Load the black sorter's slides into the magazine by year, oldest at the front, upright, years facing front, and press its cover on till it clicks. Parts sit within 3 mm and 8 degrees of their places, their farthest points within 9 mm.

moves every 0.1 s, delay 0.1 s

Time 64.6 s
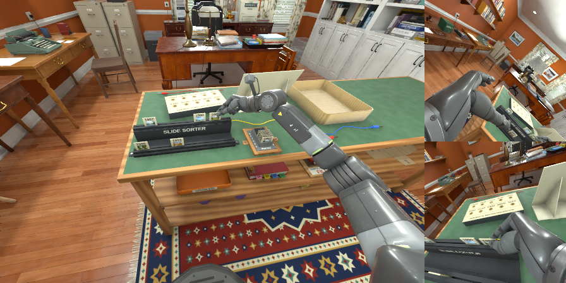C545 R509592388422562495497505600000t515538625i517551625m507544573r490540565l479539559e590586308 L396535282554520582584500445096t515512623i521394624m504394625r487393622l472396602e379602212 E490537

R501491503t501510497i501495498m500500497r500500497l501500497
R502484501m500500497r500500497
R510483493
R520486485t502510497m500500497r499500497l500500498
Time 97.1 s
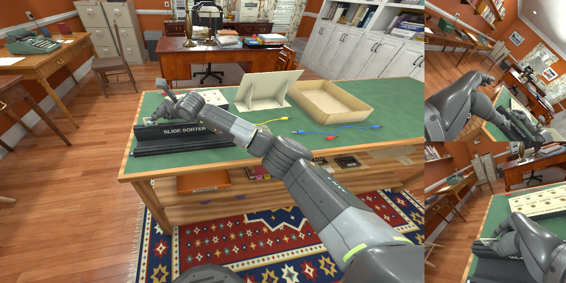C545 R443592377421562495497504600000t515537624i516555626m506543574r490540566l478539560e549579320 L396535282554520582584500445096t515512623i521394624m504394625r487393622l472396602e379602212 E490537

Rt500501500i500498499
Rt501504498i501495498r500500499l501501499
Rt501508497i502491497m500500497r500500497l501501497
R499501503
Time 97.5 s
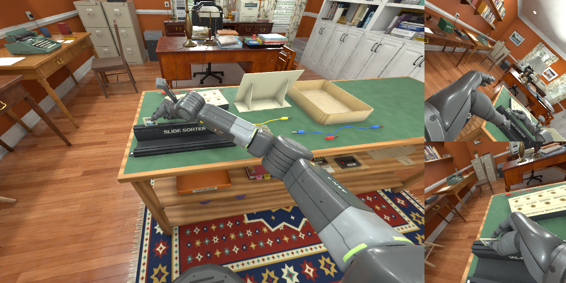C545 R443592377421562495497504600000t515538624i517553625m506543574r490540565l479539559e549579320 L396535282554520582584500445096t515512623i521394624m504394625r487393622l472396602e379602212 E490537

R499499503i501492497m500500497r500500497l501500497
R500490502m500500497r500500497
R502483501m500500497l500500498
R512482492m500500497r500500497l500500498
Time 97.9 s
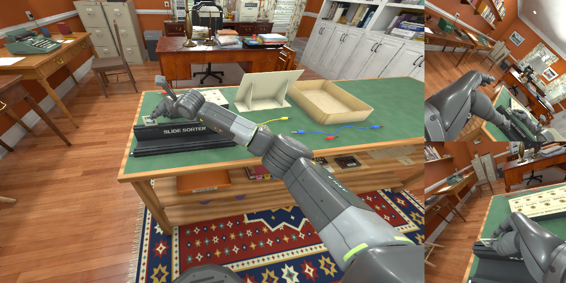C545 R443588376421561495497504600000t515538624i517552625m506544569r490540561l479539555e549578320 L396535282554520582584500445096t515512623i521394624m504394625r487393622l472396602e380602212 E490537

R526488485
R541495491m500500497r500501497l500501498
R551501502499500500500
R555505509m500500497r500501498l500501498
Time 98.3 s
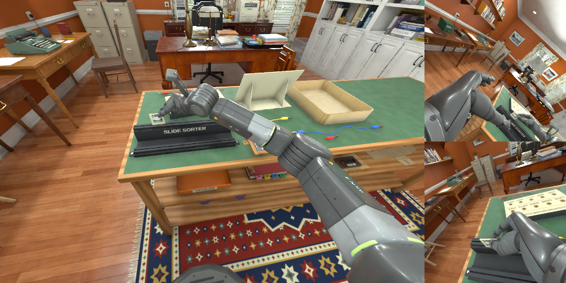C545 R456584372421562496497503600000t515538624i517552625m506544566r490540558l479540553e560578320 L396535282554520582584500445096t515512623i521394624m504394625r487393622l472396602e379602212 E490537

R555505510
R555505510
R555505510m500501499r500501499l500501499
R556504510
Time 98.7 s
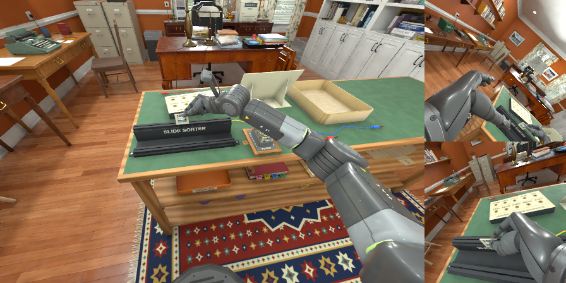C545 R479585375421562495497504600000t515538624i517552625m506544564r490541557l478541551e579578316 L396535282554520582584500445096t515512623i521394624m504394625r487393622l472396602e379602212 E490537

R555505510
R556505510r499502499
R556505510
R556504510
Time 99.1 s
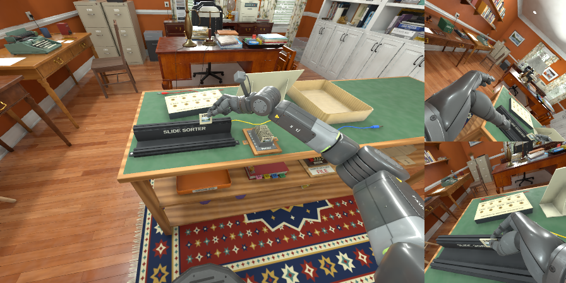C545 R502586378421562495497504600000t515538624i517552625m506545563r490543556l478542551e595577309 L396535282554520582584500445096t515512623i521394624m504394625r487393622l472396602e379602212 E490537

R557504510
R556504510
R556505511
R556505511
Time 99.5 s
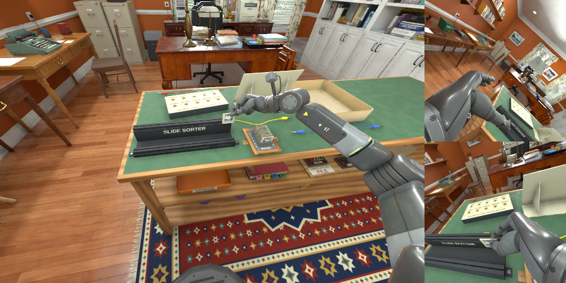C545 R525587381421562495497504600000t515538624i517552625m506545563r490543556l478542551e606575301 L396535282554520582584500445096t515512623i521394624m504394625r487393622l472396602e379602212 E490537

R555505510
R556504511
R554505510
R542509509
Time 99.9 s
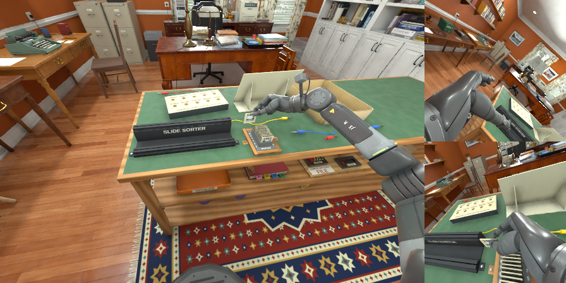C545 R548589385421562495497504600000t515538624i517552625m506545563r490543556l478542551e612575295 L396535282554520582584500445096t515512623i521394624m504394625r487393622l472396602e379602212 E490537

R528515507
R513517505
R504513504
R501508503
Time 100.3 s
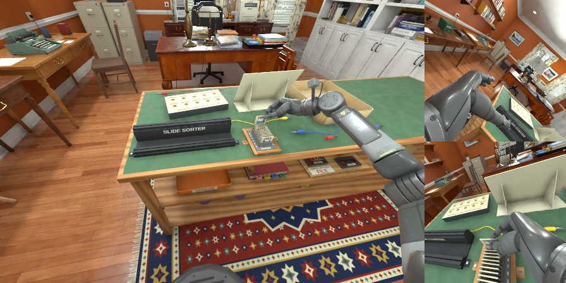C545 R557594386421562495497504600000t515538624i517552625m506545563r490543556l478542551e614576293 L396535282554520582584500445096t515512623i521394624m504394625r487393622l472396602e379602212 E490537

R501504503
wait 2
R501502502
R501503501500500501500
R502503500
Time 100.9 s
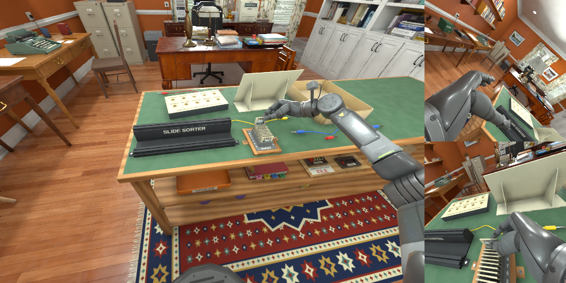C545 R558595386421562495497504600000t515538624i517552625m506545563r490543556l478542551e614576293 L396535282553520582584500445096t515512623i521394624m504394625r487393622l472396602e379602212 E490537

R502503500500500501500
R502503500
R501505501
R501506503
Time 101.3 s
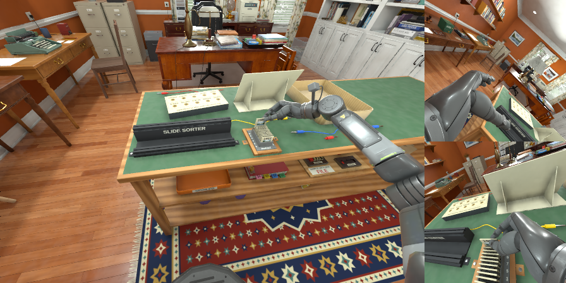C545 R558596385421561495497504600000t515538624i517552625m506545563r490543556l478542551e615577292 L396535282553520582584500445096t515512623i521394624m504394625r487393622l472396602e379602212 E490537

R500507503
R500507503
R501507503
R501507503
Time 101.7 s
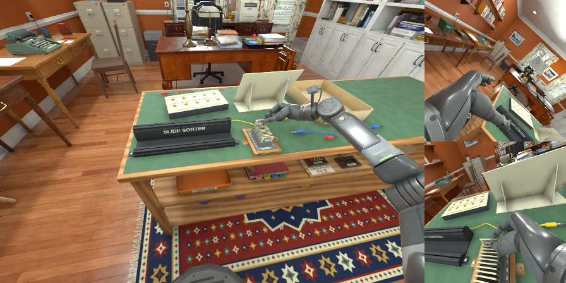C545 R558597385421561495497504600000t515538624i517552625m506545563r490543556l478542551e614577292 L396535282554520582584500445096t515512623i521394624m504394625r487393622l472396602e379602212 E490537

R501507503
hold
R501503503
R501502503
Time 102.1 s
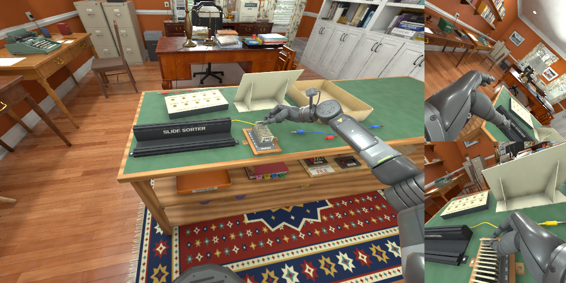C545 R558599385421561495497504600000t515538624i517552625m506545563r490543556l478542551e614578292 L396535282553520582584500445096t515512623i521394624m504394625r487393622l472396602e379602212 E490537

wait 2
R501502503t501504499i501497499
R501503503t499500500i500499500
Rt500499500i500501500
Rt500498500i500501500
